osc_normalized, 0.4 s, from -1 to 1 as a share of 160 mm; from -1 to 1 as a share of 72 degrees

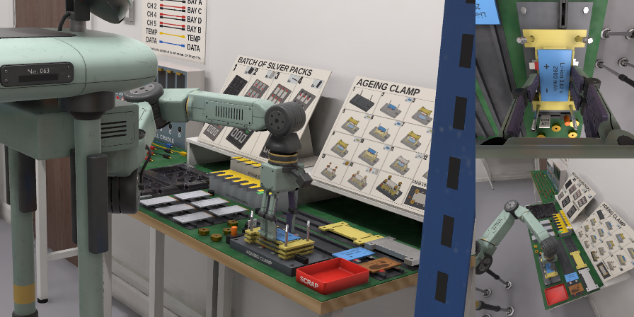R 601 -87 868, 0 0 -100, -100 4 0, 51. Base. Camera -547 -1298 1424, 63 74 -23, 77 -64 4

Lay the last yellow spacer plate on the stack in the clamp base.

[0.002, 0.002, 0.047, 0.000, 0.000, 0.000, -0.04, 0.000, 0.000, 0.000]
